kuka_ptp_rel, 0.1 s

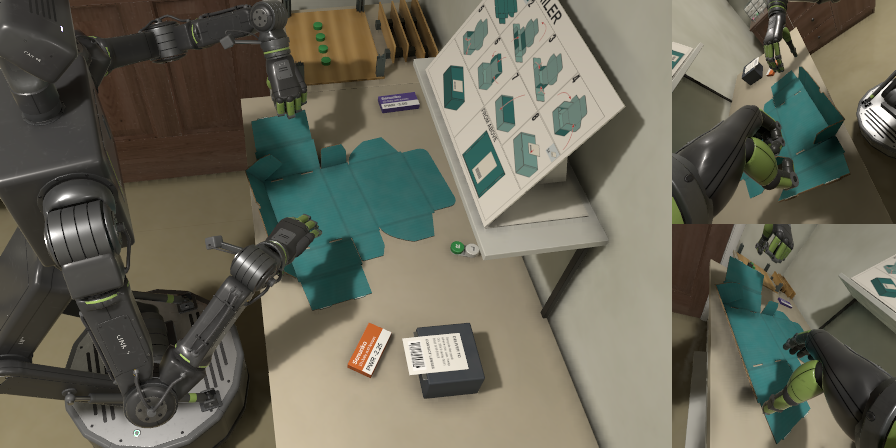R joints 0 32 0 133 56 -73 -16, 389 -166 107, 21 21 -95, 68 67 30, 90, tips 15 -6 125, 21 99 125, 4 99 126, -12 100 122, -27 97 106. L joints 55 39 -39 96 91 -90 -44, 468 156 168, 0 -1 -100, -4 100 -1, 4, tips 16 -19 106, 19 -33 78, 6 -44 74, -10 -40 66, -21 -39 60. Torso joints 397. Base. Camera 204 -891 1184, 22 56 -80, 94 -33 2

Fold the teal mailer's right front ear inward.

R: GRIP(89.4)
L: GRIP(4.6)
L: SET_thumb({thumb_x -0.2, thumb_y 0.9, thumb_z 2.5})
L: SET_index({index_x 0.0, index_y 0.1, index_z 6.0})
L: SET_middle({middle_x 0.0, middle_y 0.0, middle_z 0.9})
